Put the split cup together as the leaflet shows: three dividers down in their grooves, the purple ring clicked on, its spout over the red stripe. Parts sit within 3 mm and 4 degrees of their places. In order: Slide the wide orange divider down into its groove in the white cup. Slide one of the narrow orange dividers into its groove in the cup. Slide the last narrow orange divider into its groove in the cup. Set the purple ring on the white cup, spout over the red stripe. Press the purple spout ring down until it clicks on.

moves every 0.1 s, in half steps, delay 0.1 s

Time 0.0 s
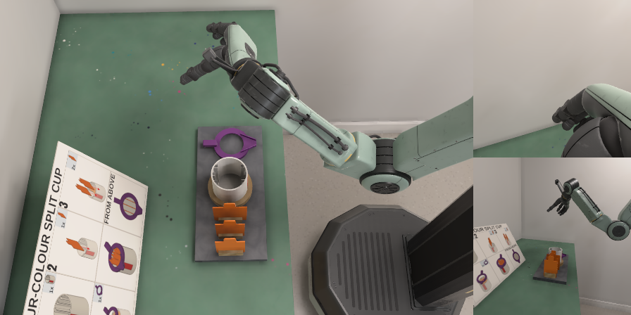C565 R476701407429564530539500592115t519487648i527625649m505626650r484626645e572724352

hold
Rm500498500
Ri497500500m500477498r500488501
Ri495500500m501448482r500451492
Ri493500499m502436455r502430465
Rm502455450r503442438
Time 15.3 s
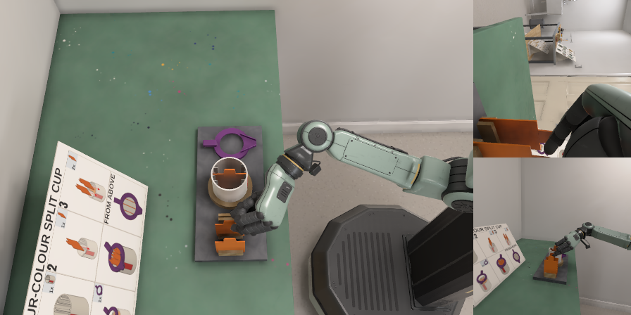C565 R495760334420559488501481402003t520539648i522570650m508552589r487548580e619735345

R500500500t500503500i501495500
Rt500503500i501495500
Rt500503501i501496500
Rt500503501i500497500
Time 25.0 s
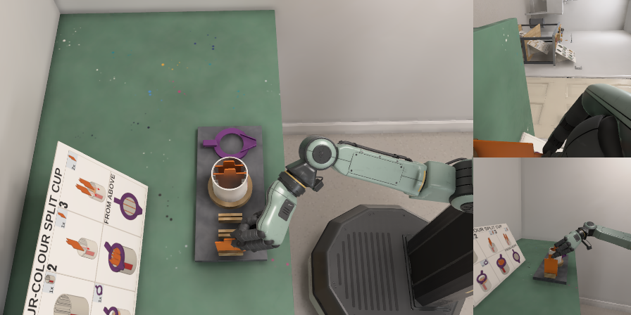C565 R496757323420559488501481402000t519550648i522567650m508552580r487550571e622735345

R500416518m500501497r500501497
R499414536498498499500
R496430560
R495452583
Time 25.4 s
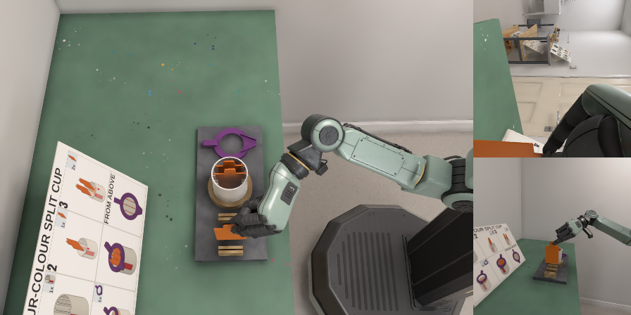C565 R496739327420559488502481402000t519550648i522567650m508553577r487551568e617735346

R495474595
R495490598
R496500594
R497504584501498498500
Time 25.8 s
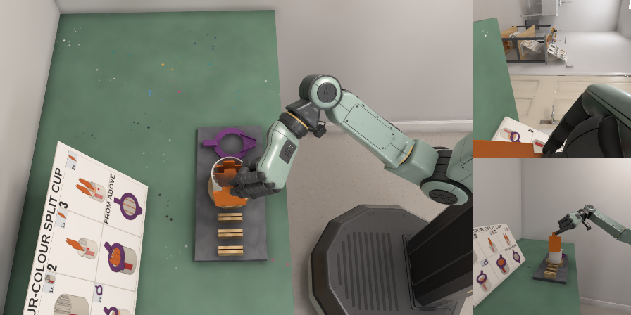C565 R495732347420559487502481402000t519550648i522567650m508553576r487551568e608734351

R498504564
R499502541
R499502520
hold
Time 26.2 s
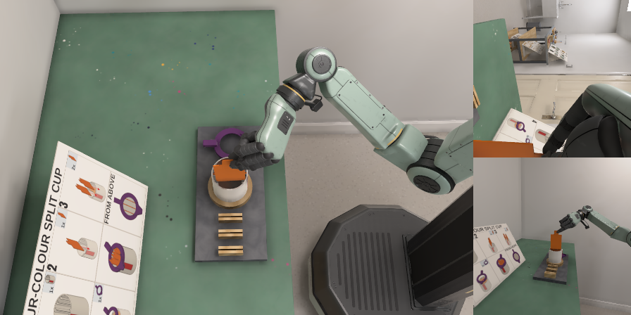C565 R495733361421559486504481402000t519550648i522567650m508553576r487551568e603733356

hold
R501504498499502502500
R500508500496504505500
R500510500496502505500
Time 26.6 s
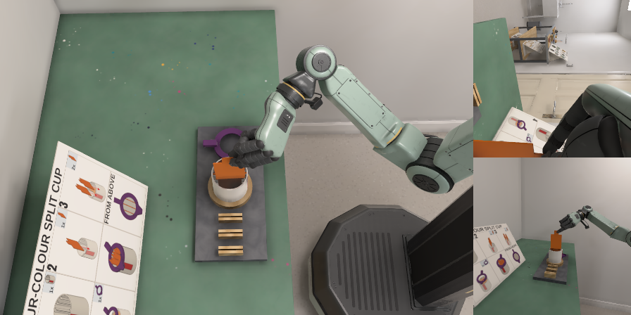C565 R495733362420559486503481402000t519550648i522567650m508553576r487551568e603733356

R501514498497502503500
R501518498
R501522498500500503500t502510497m500501499r500501499
R500528500
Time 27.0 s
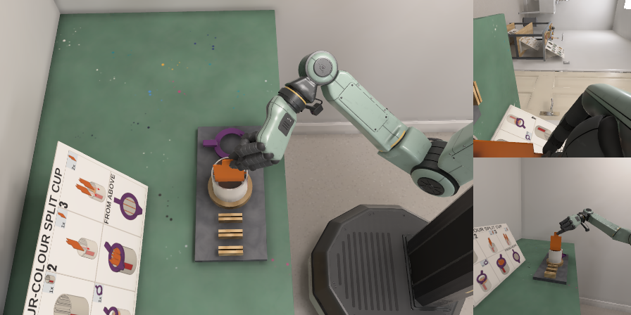C565 R495736361419557486502479402000t519550648i522567650m508553576r487551568e605734354

R502536501500500500500
R502550501
R500564500
R500566500
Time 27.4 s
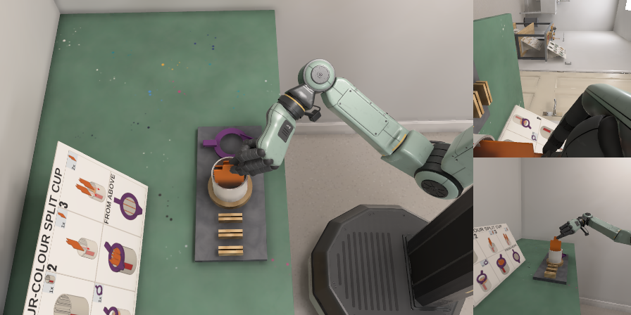C565 R495744362418556486502479402000t520550648i522567650m508554576r486552567e607734353

R501560498
R501546498
R500528500
R500514500
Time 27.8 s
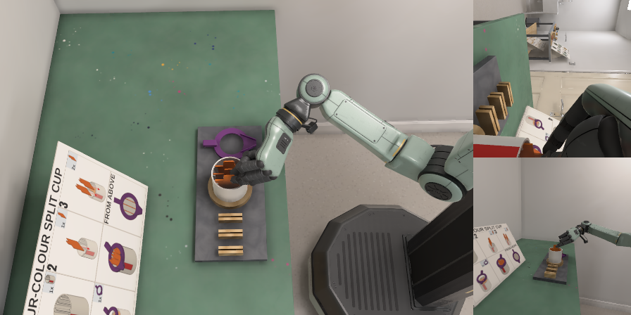C565 R495757361418556486502479402000t520550648i522566650m508554576r486552567e609734352

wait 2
R500500500
Rt502507498i501492498
R500502500t500502499i500497499
Rt500499500i500500499
R500502500i500501500
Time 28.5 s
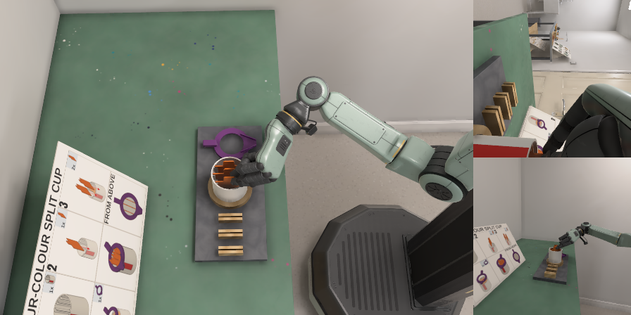C565 R495759361418556486502479402000t520550649i522567650m508554575r486552567e609734352

Rt500499500i500501500
R500500500i500501500
R504496498t501496500i500503500
R515486495t501489500i499506500m500498503r500499504
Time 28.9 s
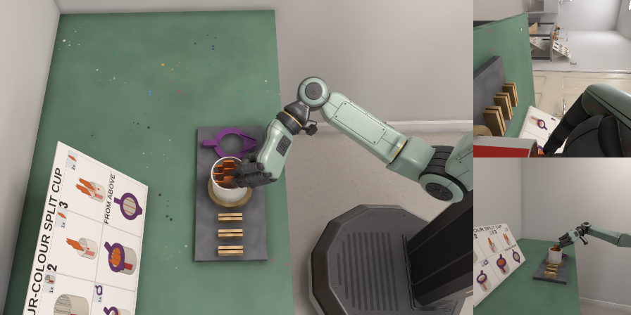C565 R495759361418556486502479402000t519549648i522568650m508554575r486552567e609734352

R525476498t500484500i498510500m500500505r500497507
R523466522t500484500i499511500m500501507r500497509
R508460552503500500500t500488500i499511500m500500506r500498507
R479472571506498500500t500491500i499511500r500500505
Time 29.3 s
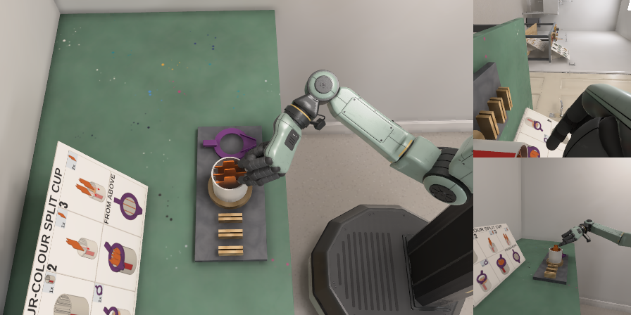C565 R500753364418556487502479402016t520532648i521580650m508554582r487548575e611735351

R452490580510496501500t500492500i499510500m500500503r500500503
R440498583513498500500i499506500m500500503
R441500581514498499500i500501500r500500501
R445504579514498499500m500500502
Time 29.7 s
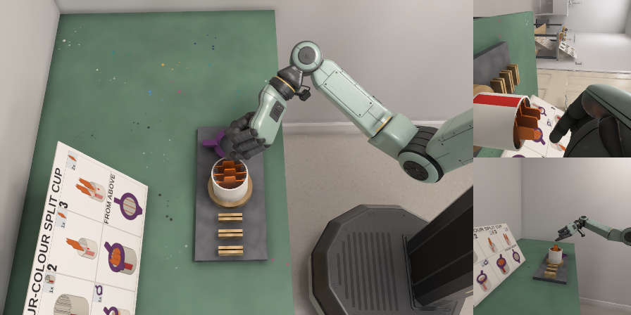C565 R490751382418557489504487401030t520523648i519591650m508554586r487548579e599732362

R449516575514498499500m500500502
R460546556510500498500
R476576535507502498500m500499502
R490588515
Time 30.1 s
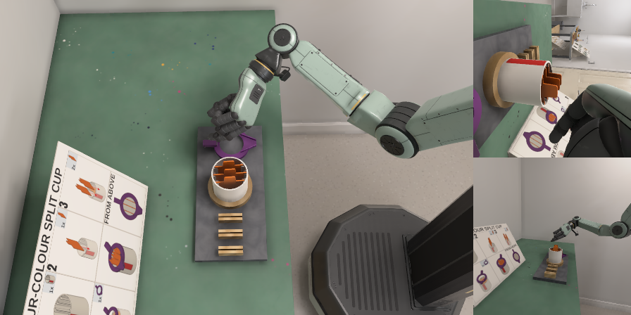C565 R480758396419558492506494400030t520522648i520590650m508553588r487548579e586726374

R500582503
R504562498
R503540500
R500518500
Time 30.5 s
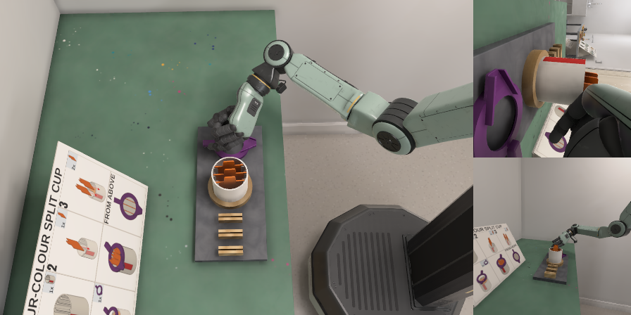C565 R479774397419558493505495400030t520522648i520590650m508552589r487548579e584725376

hold
R501500498
hold
hold
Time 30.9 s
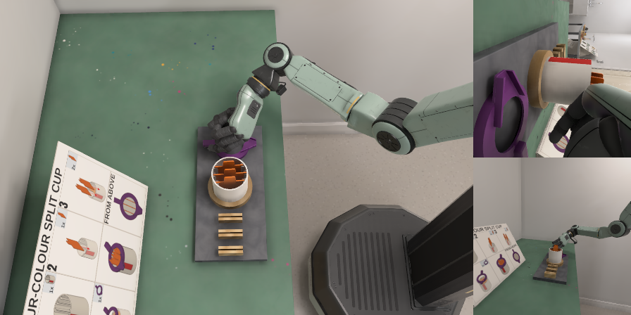C565 R479775397419558494505496400030t520522648i520590650m508552589r487548579e584724376

hold
R497506500t500503500i500496500
R494514500t500505500i500494500
R491520498500498500500
R490526499t499504500i500494500
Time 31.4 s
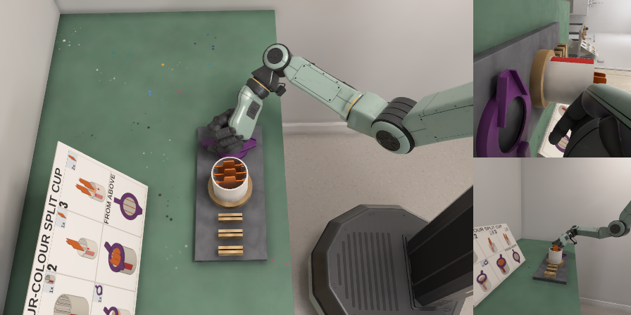C565 R479777398419558494505496400026t520525648i520587650m508552589r487548579e584724376

R490528499500500500500t499503500i500494500
R493526499t500503500i501494500
R496522499t500504500i501494500
R498516499t500504500i500494500
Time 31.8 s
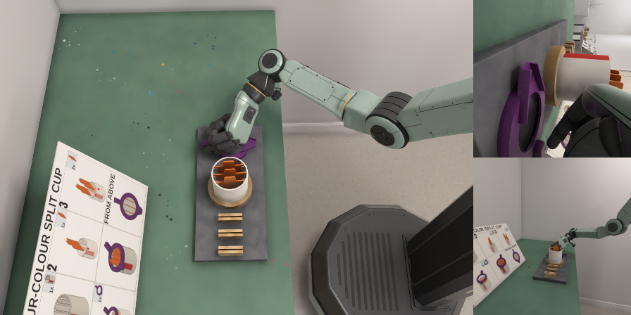C565 R477783397419558493505496400018t519529649i520579650m508552589r487548579e581722378

R498508499t500504500i500494500
Rt500504500i501494500
Rt500504500i501494500
Rt500504500i501494500
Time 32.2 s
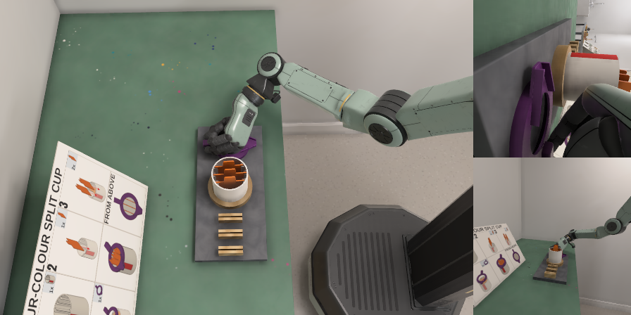C565 R476785397419558493505496400010t519534649i521572651m508552589r487548579e580721379

Rt500505500i500498500
Rt501506498i501493497m500500499r500500499
Rt501513496i502486494m500500496r500500497
Rt502518494i504480492r500500496
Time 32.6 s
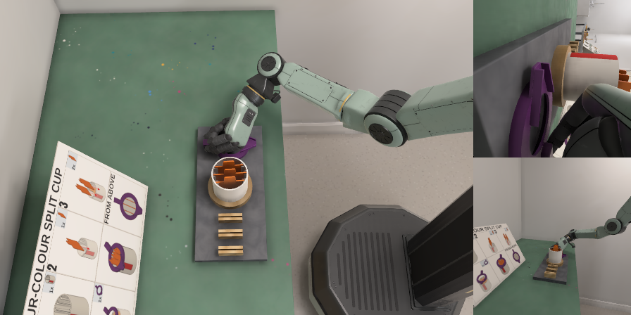C565 R476785397419558493505496400006t519536649i521569651m508552589r487548579e580722379

Ri503482493m500500496
Rt502518494m500500496r500500497
R500498500t502518495m500500496r500500497
R500486500m500500496r500500497
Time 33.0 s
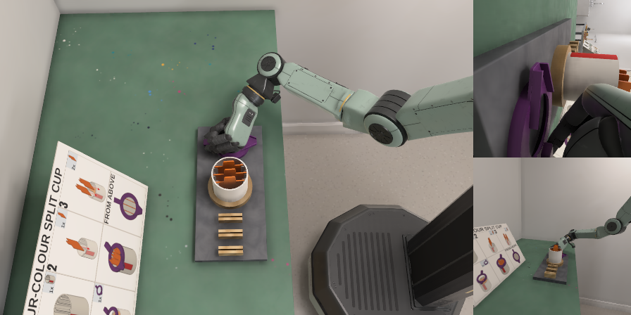C565 R476785397419558493505496400004t519537648i522568650m508553584r487548575e580722379

R500470500m500500496r500501497
R499444502
R500422500m500500497r500501497
R500410500
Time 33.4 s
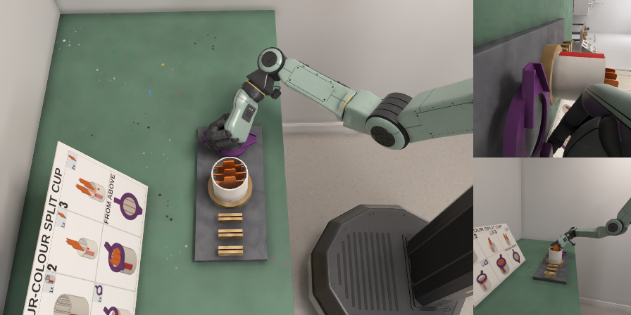C565 R476778397419558493505496400004t519537648i522568650m508553579r487549571e581723377

R500404497m500501498r500501497
R500406479
R498418456
R497448429498496499500m500500499r500501499
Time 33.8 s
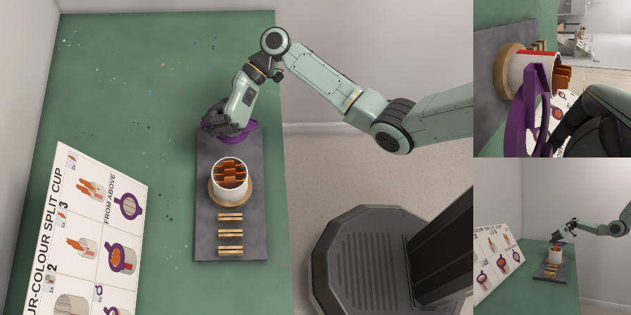C565 R476757396419558494505496400005t519537648i522568650m508554577r487550568e584725375

R498476407
R498492398498496499500
R499502402498496499500
R501516422
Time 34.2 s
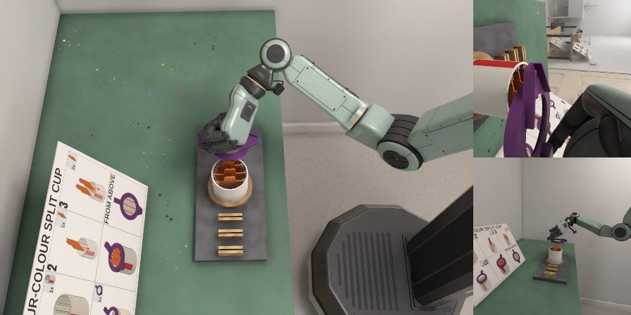C565 R476750377420560492507496400005t519537648i522568650m508554576r486551567e587728366

R500526445497498500500
R501532472
R499532492500498500500
R500520500500498500500
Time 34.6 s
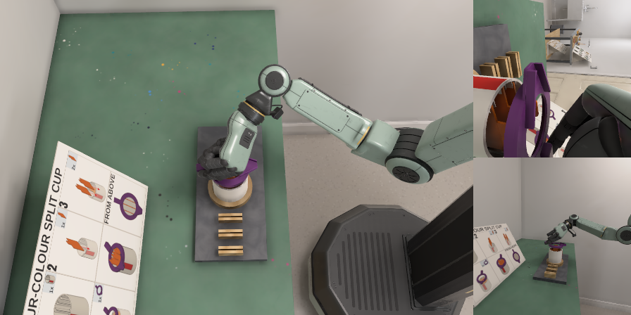C565 R476755364421560490508495400005t519537648i522568650m508554576r486551567e591730360

hold
hold
hold
R501504498500500497500
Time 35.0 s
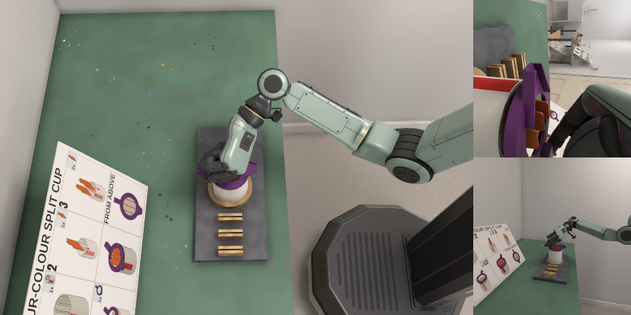C565 R476758364421560490509495401005t519537648i522568650m508554576r486551567e591730360

R501512498
R500516497500500497500
R501514498
R500508500
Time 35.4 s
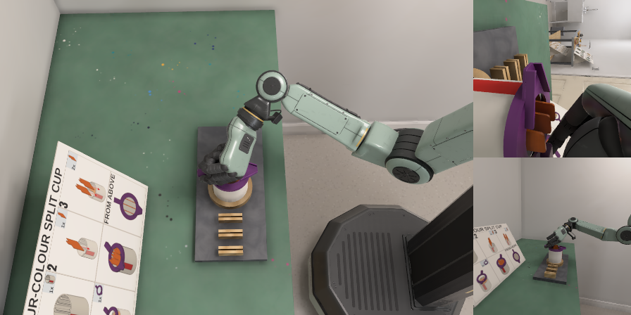C565 R476760364422561490509494401005t519537648i522568650m508554576r486551567e590730360

hold
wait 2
Rt501509497i501491497
R500502500t499500500i500499500
Rt500499500i500501500
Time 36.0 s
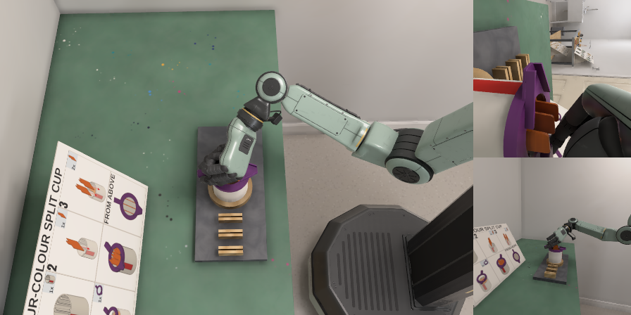C565 R476761364422562490509494401005t519537648i522568650m508554576r486551567e590730360

hold
Rt501500500i500501500
R503498500t500499500
R504488501t500495500i499505500m500500501r500500501
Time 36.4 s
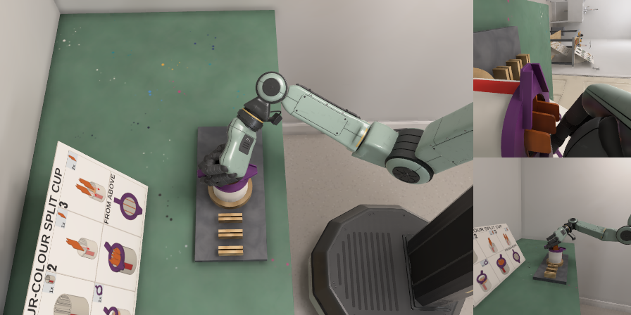C565 R476761364422562490509494401008t519535648i522570650m508554576r486551567e590730360

R507474501t500491500i498513499m500500502r500498506
R517468502502502501500t500490500i498515500m500499508r500497508
R529470503t500490500i498514500m500499506r500497508
R539480504503500503500t500490500i499511500m500497506r500499506
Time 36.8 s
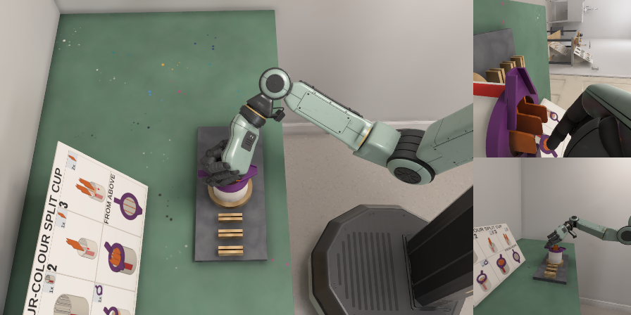C565 R478756364422561491508495400022t519526649i520581650m508553579r487549572e592731360

R544492506505500504500t500492500i500508500m500498505r500500504
R547500506503500505500t500496500m499501506
R544506506503500505500t501500500r500500502
R536520504i500501500
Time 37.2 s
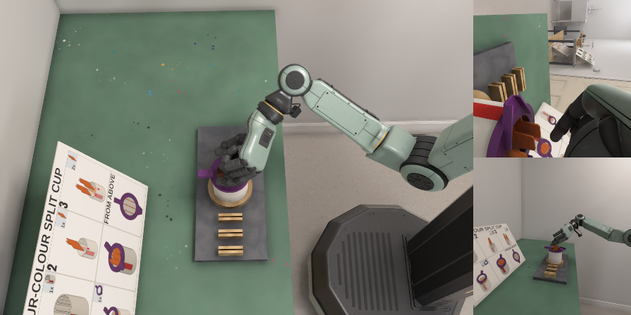C565 R487754365420559492508498400036t519517649i519593650m508551587r487548579e600733357

R524532502502500501500m500500501
R511532502t500501500
R504528501
R500524500
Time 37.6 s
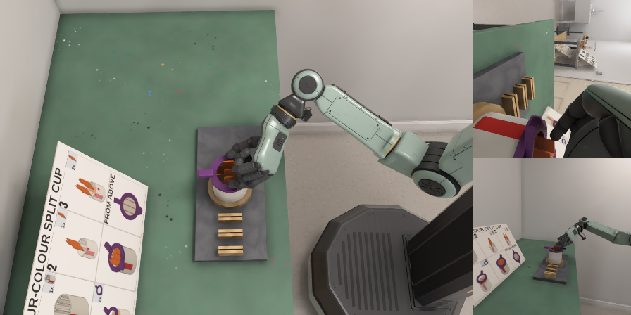C565 R493759366419558493508499400036t520518649i519594650m508552590r487548580e605734354

R500522500
R498526499501500498500
R498530499t504499500
R497530500t505499501
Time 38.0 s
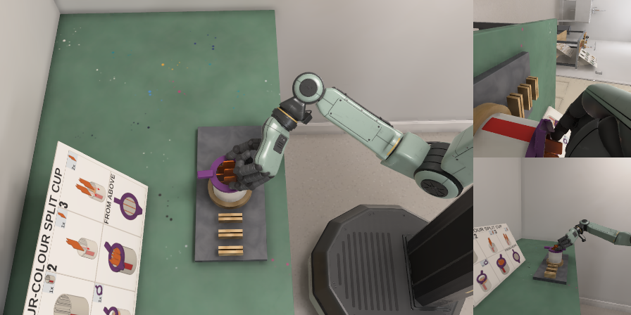C565 R493761366418556493508499400036t516519648i518595650m508552590r487548580e606734354

Rt506499501i502499501
Rt507498501
Rt508498501
R495526496t509496501i503500500
R497516497t510491500i503504500
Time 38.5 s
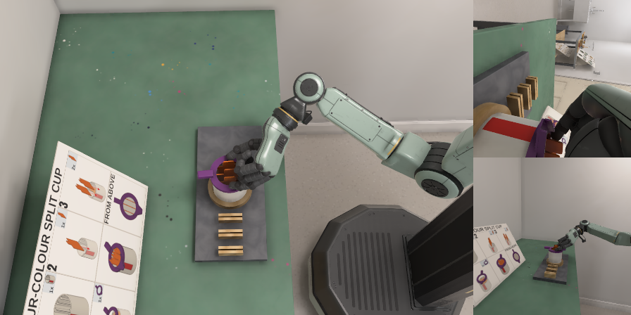C565 R494762367417555493508498400035t516519648i518595650m508552590r487548580e606734354

R498498496t510486500i503508500
R504468498t511482500i504513501
R513438500t509484500i503513500
R533420505t498496500i499504500
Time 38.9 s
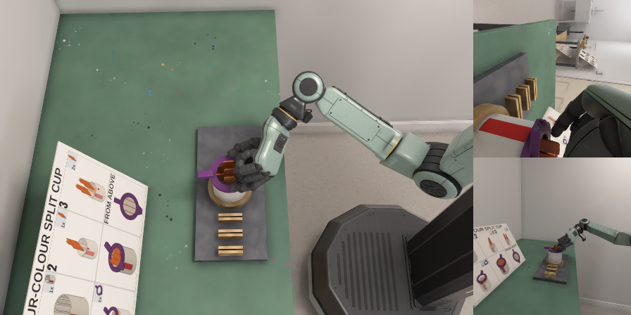C565 R494759366419558493508500400051t524507649i521603650m508552590r487548580e606734354

R556422506t494503500i498499500
R564434505t494506500i498497500
R560448504i499498500
R544464504
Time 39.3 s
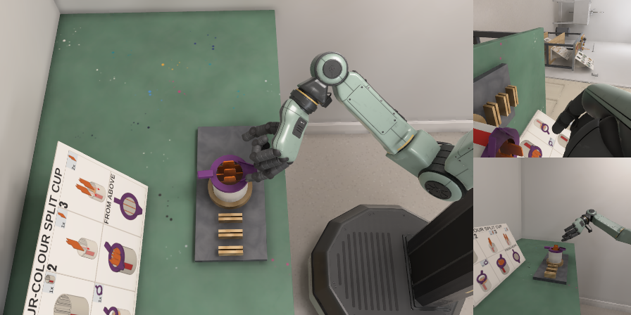C565 R505742367419558494508500400056t521504649i520607650m508552590r487548580e610734352

R530478502t499501500
R514490502
hold
hold
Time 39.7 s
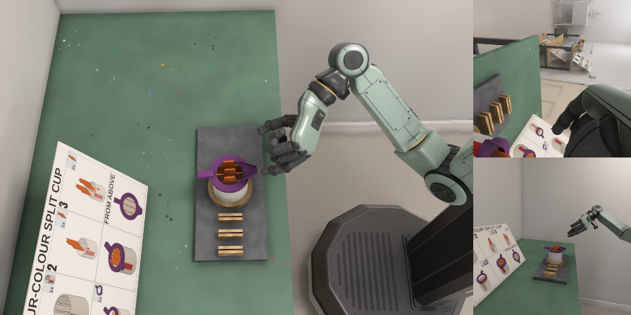C565 R512737368419558494508500400054t520506649i520606650m508552590r487548580e612735351

hold
hold
hold
hold
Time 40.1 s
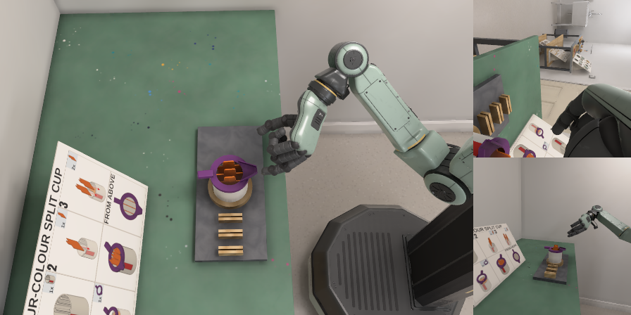C565 R512737368419558494508500400053t519506649i520606650m508552590r487548580e612735351

hold
hold
hold
hold
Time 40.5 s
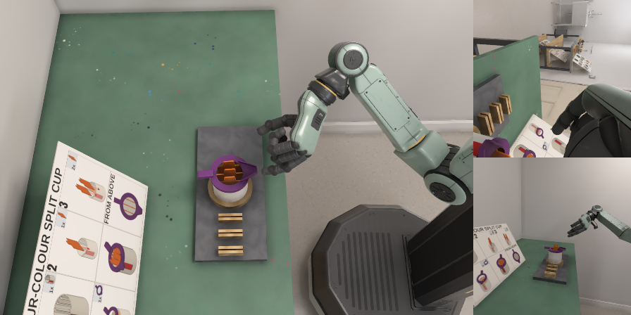C565 R512737368419558494508500400053t519506649i520606650m508552590r487548580e612735351

hold
hold
hold
hold
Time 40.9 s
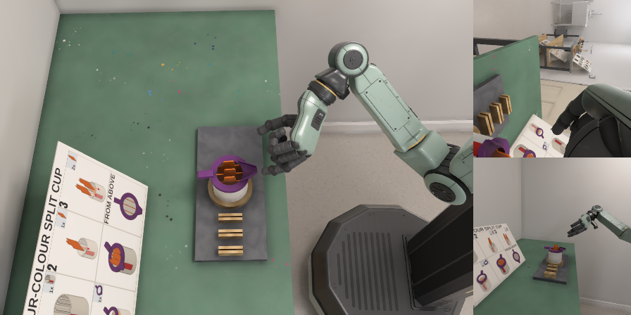C565 R512737368419558494508500400053t519506649i520606650m508552590r487548580e612735351

done
